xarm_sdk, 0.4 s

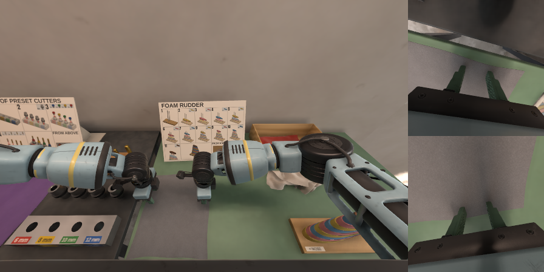R 406 2 17, -1 0 -100, 100 4 -1, 44. L 408 216 16, 1 0 -100, 100 4 1, 44. Base. Head 0 43. Camera 159 0 588, 73 0 -68, 0 -100 0
right.set_servo_cartesian([406.1, 1.6, 17.0, -179.7, 0.1, 92.3])
right.set_gripper_position(336)
left.set_servo_cartesian([408.3, 215.8, 16.2, 179.7, 0.1, 92.1])
left.set_gripper_position(344)
base.move(0.0, 0.0, 0.0)
head.move(-0.1, 43.1)

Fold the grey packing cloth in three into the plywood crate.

right.set_servo_cartesian([406.3, 1.5, 10.8, -179.7, 0.0, 92.3])
left.set_servo_cartesian([408.9, 215.7, 10.7, 179.6, 0.2, 92.0])
left.set_gripper_position(321)
base.move(0.0, 0.1, 0.0)
head.move(-0.1, 42.9)
